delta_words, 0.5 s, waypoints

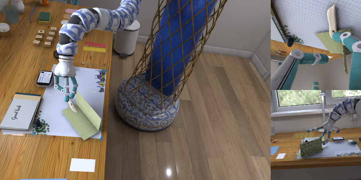R -172 767 653, 2 82 -57, 98 -14 -17, 103, tips 0 19 123, 43 21 148, -98 56 127. Camera 1583, 14 71 69, 98 -19 0

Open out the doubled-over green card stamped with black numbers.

R left 2 up 1 away 1 cw 1 tipright 1 close 30t500479518i483494499m512494510
